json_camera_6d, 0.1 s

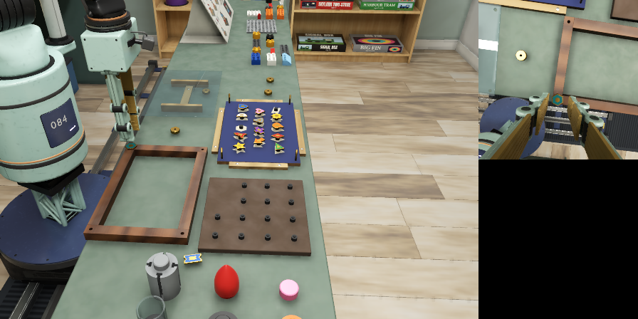R -263 -79 961, 1 81 59, -6 59 -81, 40. Base. Camera 589, 0 -80 -60
{"arm": {"position": [-0.263, -0.079, 0.961], "rotation": [0.998, 0.028, -0.049, -0.056, 0.590, -0.806], "gripper": 0.040}, "base": [0.000, 0.000, 0.000]}

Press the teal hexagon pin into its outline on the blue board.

{"arm": {"position": [-0.267, -0.080, 0.963], "rotation": [0.995, -0.065, 0.082, 0.105, 0.594, -0.798], "gripper": 0.036}, "base": [0.000, 0.000, 0.000]}
